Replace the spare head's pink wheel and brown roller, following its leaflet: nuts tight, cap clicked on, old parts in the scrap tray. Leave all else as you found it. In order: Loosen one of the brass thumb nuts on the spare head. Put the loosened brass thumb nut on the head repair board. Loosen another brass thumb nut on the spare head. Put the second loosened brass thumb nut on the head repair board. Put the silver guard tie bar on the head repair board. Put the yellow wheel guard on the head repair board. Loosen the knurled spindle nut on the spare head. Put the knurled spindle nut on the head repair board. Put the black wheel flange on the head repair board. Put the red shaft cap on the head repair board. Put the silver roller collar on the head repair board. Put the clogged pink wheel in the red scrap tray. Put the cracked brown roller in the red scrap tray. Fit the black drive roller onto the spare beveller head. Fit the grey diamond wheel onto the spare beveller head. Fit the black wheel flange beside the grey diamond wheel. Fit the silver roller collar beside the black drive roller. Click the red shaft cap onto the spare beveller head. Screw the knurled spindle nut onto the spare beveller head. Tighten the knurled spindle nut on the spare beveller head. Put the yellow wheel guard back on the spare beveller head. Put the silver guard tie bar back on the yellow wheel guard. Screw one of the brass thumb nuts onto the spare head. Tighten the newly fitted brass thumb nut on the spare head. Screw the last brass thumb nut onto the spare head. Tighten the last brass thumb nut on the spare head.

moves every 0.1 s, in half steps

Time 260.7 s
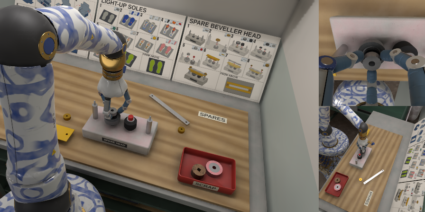C542 R479649404500600500581500442032t500476646i522512646m480512646e457550334

R500498500500378500500
R500500500500380500500t500498501m498501501
R500500500500380500500t500498501
R500500500502380501500i501501501
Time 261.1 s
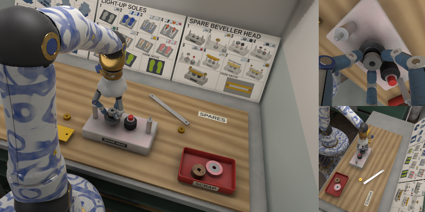C542 R479649404500600500597500526036t500474647i522513646m477513646e458550334

R500500500502380501500m499501500
R502500501500380500500i501500500
R500498500500380500500
R500498500500378500500
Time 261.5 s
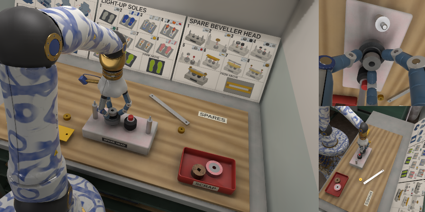C542 R479649404500600500542500591038t500473647i523513647m477514647e459550334

R500500500500380500500
R500500500500380500500
R500500500500378500500
R500500500500378500500
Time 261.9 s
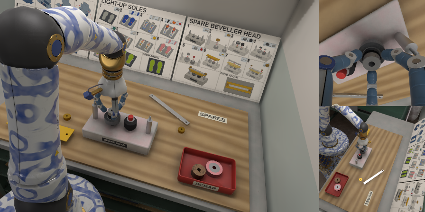C542 R479649404500600500456500590038t500473647i523513646m477514647e460550333

R500500500500380500500
R500498500500380500500
R500498500500380500500
R500500500500380500500
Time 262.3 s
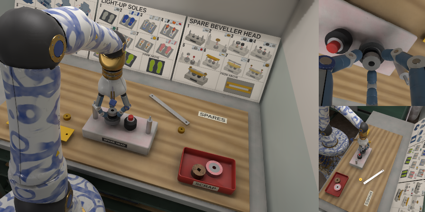C542 R479649404500600500403500523038t500473647i523513646m477514647e460550333

R500500500500380500500
R500500500503382500500
R500500500503390500500t500503500i498499500m502499500
R501500498500416500500t500505500i496498500m504497500
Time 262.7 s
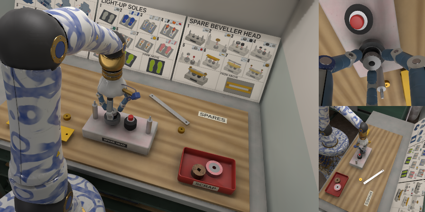C542 R479649404500600501418500443037t500474647i523513646m477514647e461550333

R500500500498444499500t500505500
R500500500500472500500t500504500i496498500m504497500
Rt500505498i495497498m505497498
Rt500515493i482490491m518490491
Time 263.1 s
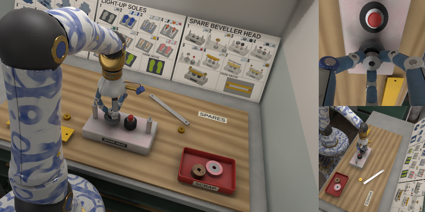C542 R479649404500600500436500423027t500479647i519511646m481510646e461550333

R500498500500500500500t500518491i479488488m521488487
Ri481489489m520489488
R500498500500502500500i481489489
R500498500500518500500m519490489
R500498500500538500500
